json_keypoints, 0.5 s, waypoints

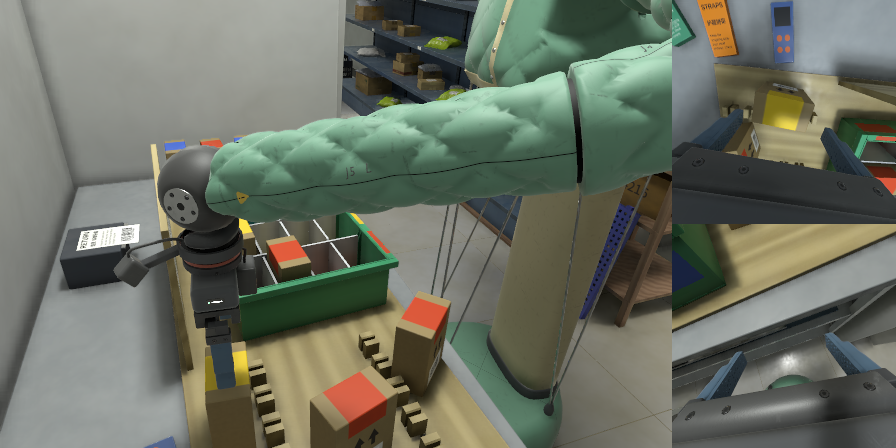R 382 -97 38, 57 0 -82, 0 -100 0, 110. L 733 558 175, 0 0 -100, 6 -100 0, 109. Base. Camera 680 1012 597, -16 -85 -50, -98 17 2
{"right": {"points": [313.0, -96.8, 135.9, 381.9, -32.0, 37.5, 381.8, -162.0, 37.7]}, "left": {"points": [732.9, 557.3, 295.2, 736.3, 493.5, 175.0, 729.1, 622.0, 175.5]}, "base": [0.0, 0.0, 0.000]}

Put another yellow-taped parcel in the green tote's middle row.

{"right": {"points": [313.7, -97.1, 135.7, 382.5, -32.3, 37.2, 382.4, -162.3, 37.4]}, "left": {"points": [734.1, 560.6, 239.9, 737.4, 496.8, 119.6, 730.2, 625.3, 120.1]}}
